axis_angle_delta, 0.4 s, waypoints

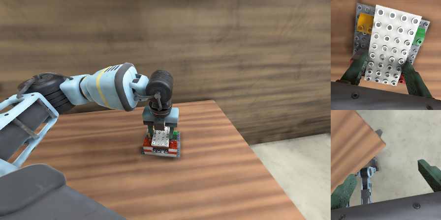R 361 -350 201, 1 0 -100, 0 -100 0, 110. L 469 142 88, 0 1 -100, 27 -96 -1, 62. Base. Head 21 42. Camera 220 30 458, 69 27 -67, 36 -93 0

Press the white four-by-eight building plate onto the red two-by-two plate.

right position: 0.1 0.0 -0.1; rotation: -0.11 0.99 -0.10 0.1
left position: 0.0 0.2 -2.7; rotation: 0.46 0.89 0.00 1.3; gripper: 5.3
base: 0.0 0.0 0.0
